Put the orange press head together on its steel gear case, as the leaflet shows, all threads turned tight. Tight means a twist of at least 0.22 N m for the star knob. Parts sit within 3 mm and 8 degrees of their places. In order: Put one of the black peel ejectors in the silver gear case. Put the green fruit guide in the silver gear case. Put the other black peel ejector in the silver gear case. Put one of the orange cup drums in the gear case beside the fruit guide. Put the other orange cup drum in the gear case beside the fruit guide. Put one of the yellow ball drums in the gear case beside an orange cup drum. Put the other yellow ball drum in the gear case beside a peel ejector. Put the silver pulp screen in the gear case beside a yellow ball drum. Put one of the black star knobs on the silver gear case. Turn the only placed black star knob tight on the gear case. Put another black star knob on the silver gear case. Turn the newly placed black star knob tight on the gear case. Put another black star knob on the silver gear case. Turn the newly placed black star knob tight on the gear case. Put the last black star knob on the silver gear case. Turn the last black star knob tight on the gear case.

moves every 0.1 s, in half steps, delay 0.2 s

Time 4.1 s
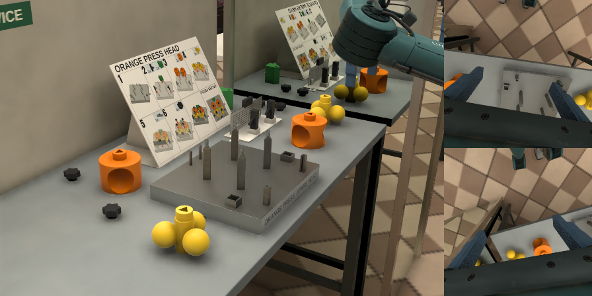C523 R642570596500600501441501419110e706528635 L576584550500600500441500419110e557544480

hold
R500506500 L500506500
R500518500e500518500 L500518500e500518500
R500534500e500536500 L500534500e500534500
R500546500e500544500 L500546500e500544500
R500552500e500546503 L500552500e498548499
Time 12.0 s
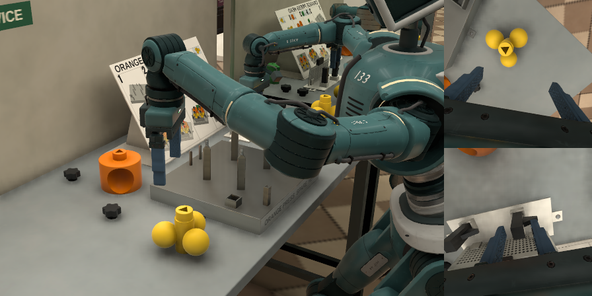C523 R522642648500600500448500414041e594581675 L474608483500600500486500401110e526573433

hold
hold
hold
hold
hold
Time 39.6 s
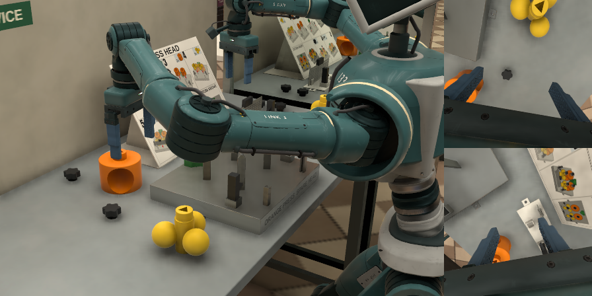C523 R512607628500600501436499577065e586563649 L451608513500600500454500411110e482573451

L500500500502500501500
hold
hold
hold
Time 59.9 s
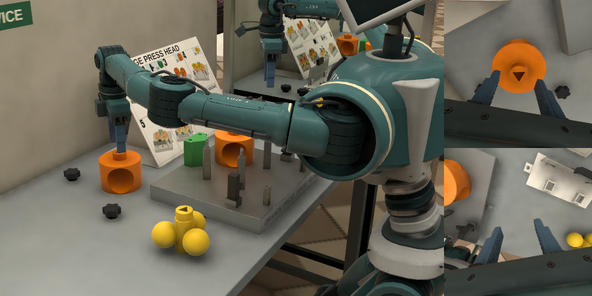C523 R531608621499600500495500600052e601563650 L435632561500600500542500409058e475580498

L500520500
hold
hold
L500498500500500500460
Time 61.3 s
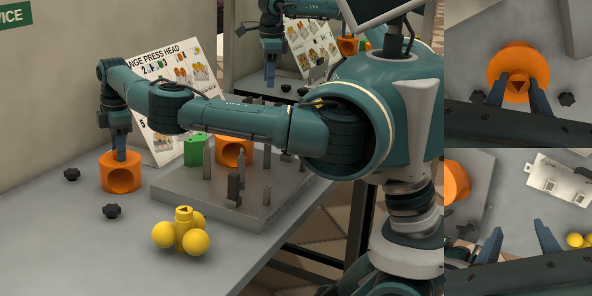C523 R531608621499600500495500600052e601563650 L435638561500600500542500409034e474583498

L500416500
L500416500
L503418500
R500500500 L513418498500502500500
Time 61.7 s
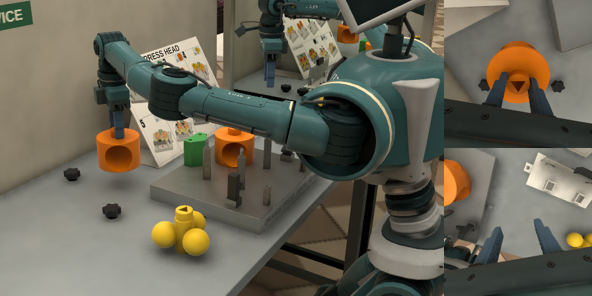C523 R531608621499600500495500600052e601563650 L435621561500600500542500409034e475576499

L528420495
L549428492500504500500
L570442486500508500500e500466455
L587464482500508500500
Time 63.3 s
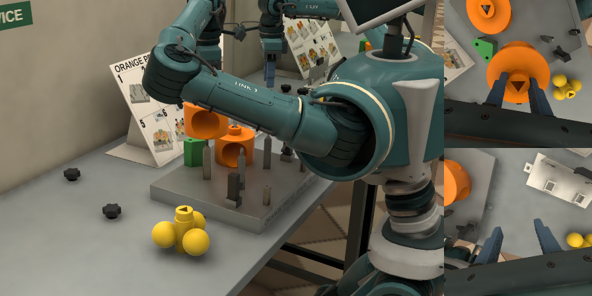C523 R530608621499600500496500600052e601563650 L489597551500600501525501403034e477561479

hold
L499516502499502502500
L500532503
L500538503
L500534500
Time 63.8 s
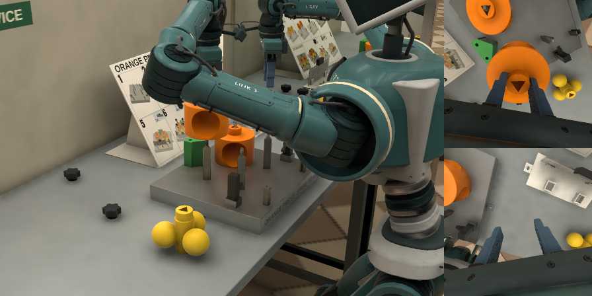C523 R531608621499600500495500600052e601563650 L489598551500600500525500403034e477561480

L500534500
L500532500
L500518500
hold
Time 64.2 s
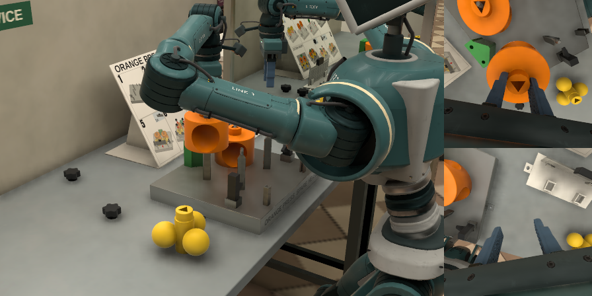C523 R531608621499600500495500600052e601563650 L489607552500600500524500403034e475565479

L501498498
hold
L500502500
L500526500
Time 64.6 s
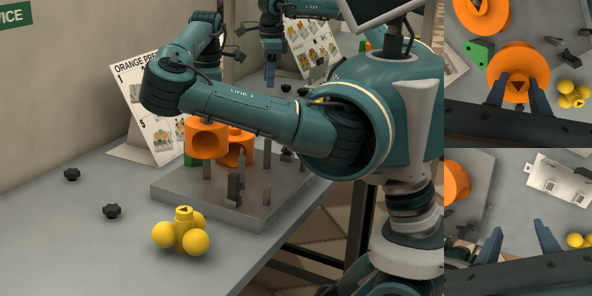C523 R531608621499600500495500600052e601563650 L489609552500600500524500403034e475567479

L500552500
L500564500
L500566500e494526498
L500554500e496520499
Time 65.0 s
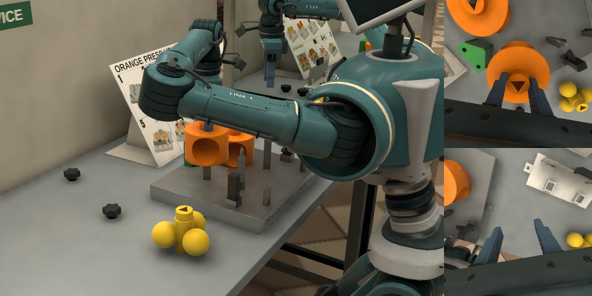C523 R531608621499600500495500600052e601563650 L489616552500600500524500403034e474570479

L501538498e497516500
L501518498e499510502
L500504500e500502500
Le500500500
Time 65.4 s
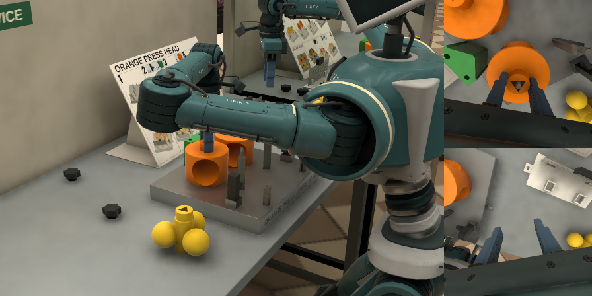C523 R530608621499600500495500600052e601563650 L489628552500600500524500403034e473575479

hold
L500502500500500500518
hold
hold
hold
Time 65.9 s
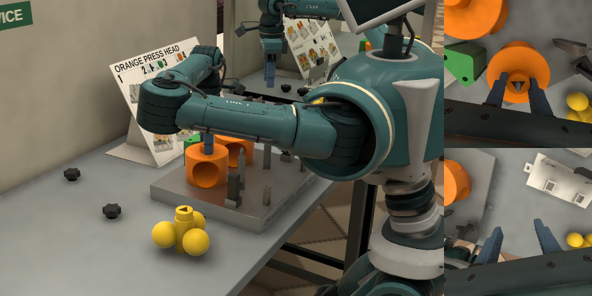C523 R531608621499600500495500600052e601563650 L489628552500600500524500403035e473575479

R505502504500500500506 L500496500
R522508524 L500472500
R544514546 L500448497
R563520562 L500436484
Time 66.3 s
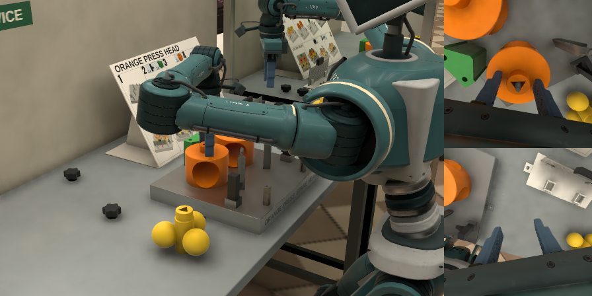C523 R531608622499600500495500600056e601564650 L489628552500600500524500403052e473575479

R572524573498502499500 L498436466
R575524575 L497450436
R573524574 L498470414e512494415
R573524574 L497478402e519500405
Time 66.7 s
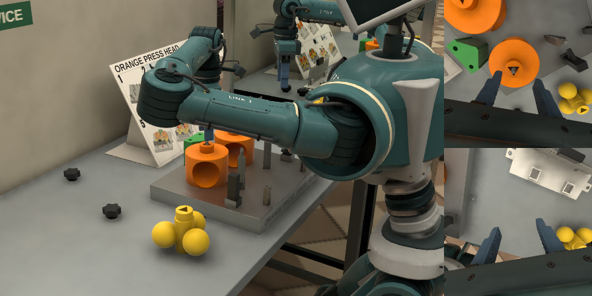C523 R545613637499600499496501600058e621574652 L489614546500600500524500403052e475569471

R573524574501502498500 L496480404e525504407
R572524576 L497484418
R574524577 L498488435
R573524574 L499494465
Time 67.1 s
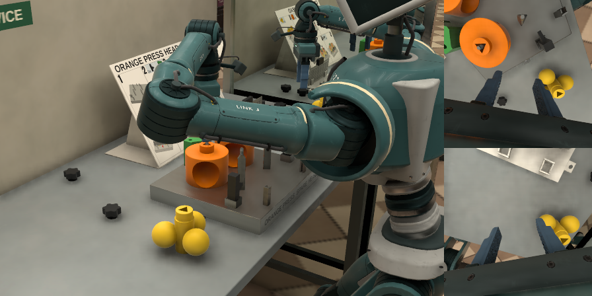C523 R559617652499600499497501600058e634580650 L488610528499600501524501403052e478570455

R572524573
R561520564501502498500
R549516550
R526508528
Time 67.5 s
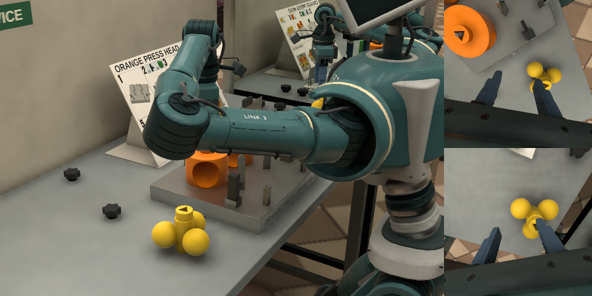C523 R575623668499600499497501600058e646587645 L488608519500600500524501403052e481571446

R508502509
hold
hold
R496518499
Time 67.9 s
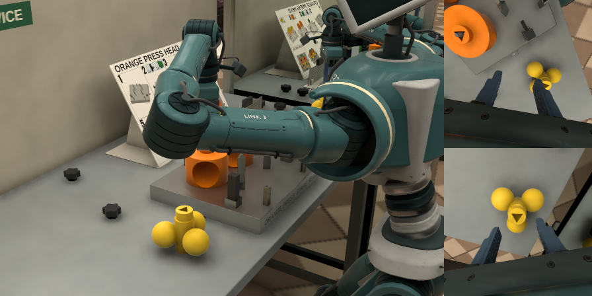C523 R582625676500600500498500600058e649589643 L488608519500600500524500403052e481571447

R491536498
R493542499
R496540499500502500500
R498536499
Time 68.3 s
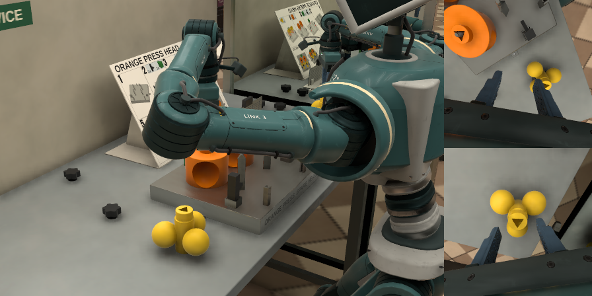C523 R581630675500600500498500600058e649589643 L488608519500600500524500403052e481571447

R500530500
R500518500
hold
hold
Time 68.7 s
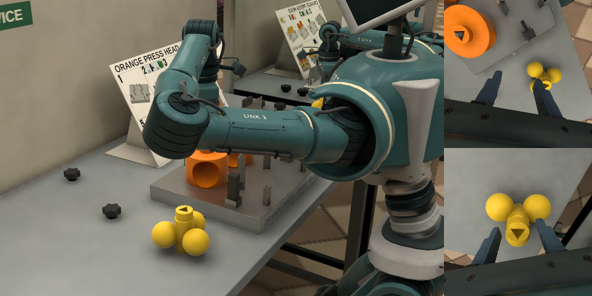C523 R580637675500600500499500600058e649589643 L488608519500600500524500403052e481571447

R501500498500500500460
R500500500500500500460
R500500500500500500460
R500500500500500500460
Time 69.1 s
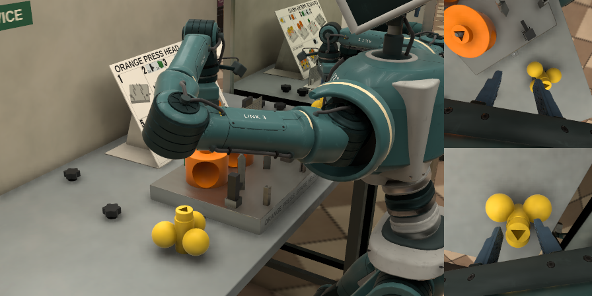C523 R580638675500600500499500600048e650589643 L488608519500600500524500403052e481571447

R500500500500500500465
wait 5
R502500501
hold
hold
hold
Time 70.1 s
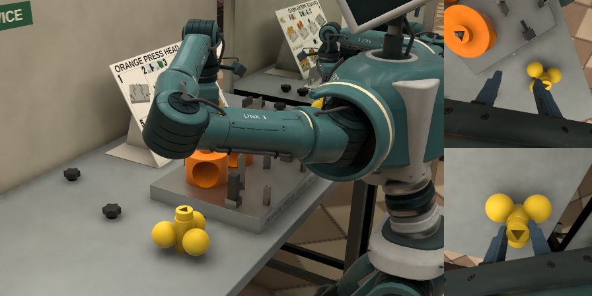C523 R580638675500600500499500600034e649589643 L488608519500600500524500403052e481571447

R497472492
R489444480
R472442452500504500500
R461456426500506500500
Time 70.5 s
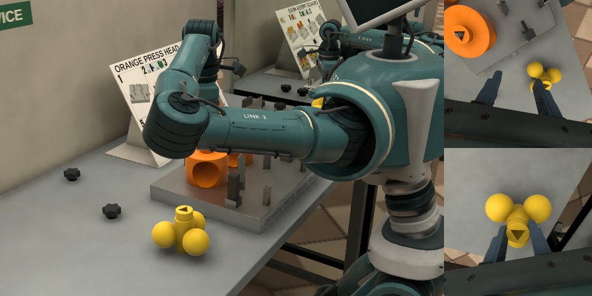C523 R580634674500600500499500600034e649589643 L488608519500600500524500403052e481571447

R456464414500506500500
R455468411500508500500
R454470410500508500500
R452470408500506500500
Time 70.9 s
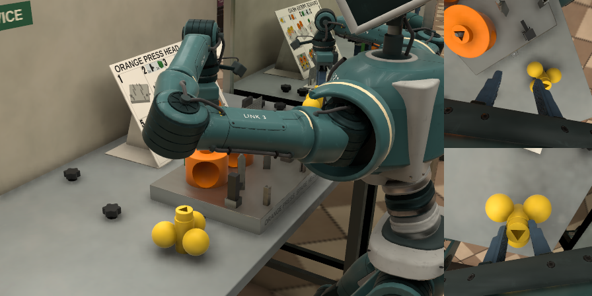C523 R572625658500600500503500600034e646587645 L488608519500600500524500403052e481571447

R454470410500506500500
R454470410499508502500e445468518
R452470408499508502500e436458516
R454470410500508500500
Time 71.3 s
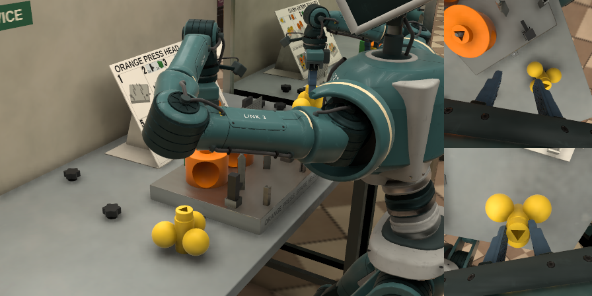C523 R562618638500600500509500600034e637583649 L488608519500600500524500403052e481571447

R454470410500506500500
R452470408499506502500
R452470408499508502500
R452470408499508502500e408446487
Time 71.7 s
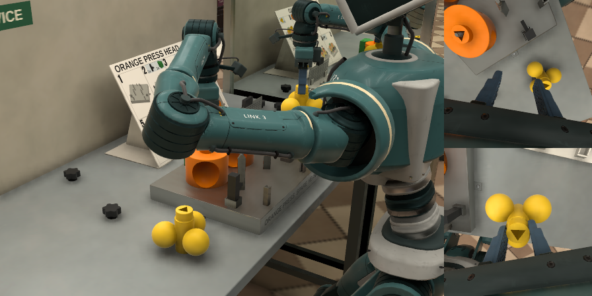C523 R552612618500600500514500599034e621574652 L488608519500600500524500403052e481571447

R452468408499506502500e409442477
R452470411500506500500e410446470
R454470410500508500500e409450461
R454468410499508502500e413454454
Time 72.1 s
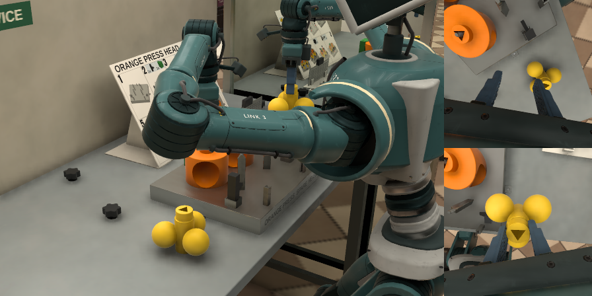C523 R543606597500600500520500598034e601562650 L488608519500600500524500403052e481571447

R452468408499506502500e418452445
R455470411499506502500
R463476426499506502500
R472480447499504502500
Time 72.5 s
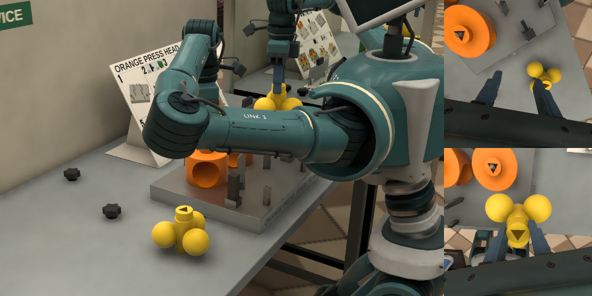C523 R533600577500600500525500597034e581551640 L488608519500600500524500403052e481571447

R484488470
R493494486500502500500
hold
R498498499
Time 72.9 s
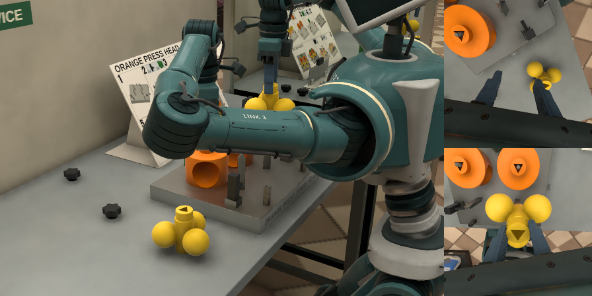C523 R528597567500600500528500596034e571546630 L488608519500600500524500403052e481571447

hold
hold
R502512501
R502526501
R500530500498498499500
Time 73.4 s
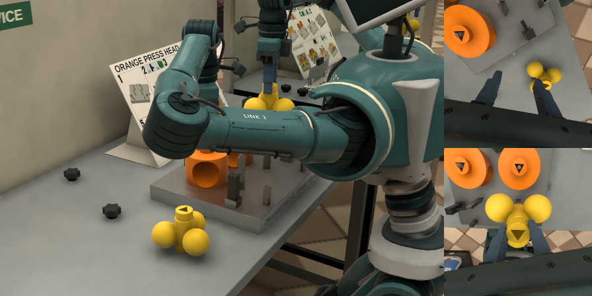C523 R527596567500600500529500596034e570546630 L488608519500600500524500403052e481571447

R500528500
R501528498500500500500
R501528498
R500526500
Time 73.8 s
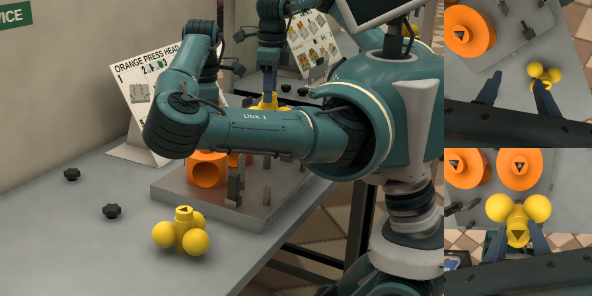C523 R527603567500600499528500596034e569549631 L488608519500600500524500403052e481571447

R500524500
R500514500
R500504500
hold
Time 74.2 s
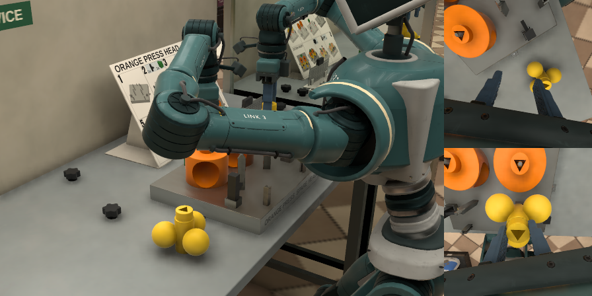C523 R528609567500600499528501596034e568551632 L488608519500600500524500403052e481571447

hold
R500526500
R500554500
R500568500
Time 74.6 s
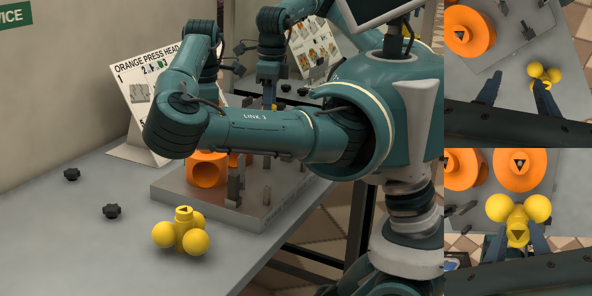C523 R528610567500600499528501596034e568552632 L488608519500600500524500403052e481571447

R500566500e484522500
R500554500
R500538500
R500518500
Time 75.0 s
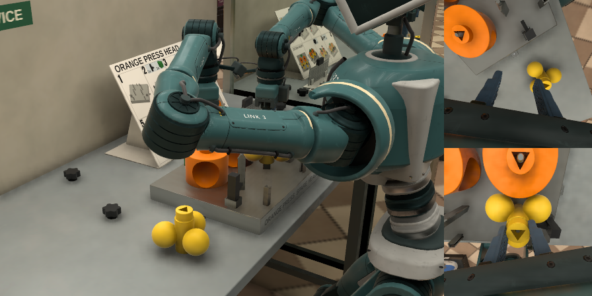C523 R527625567500600499528500596034e565557633 L488608519500600500524500403052e481571447

hold
R500502500
hold
R500504500500500500518
hold
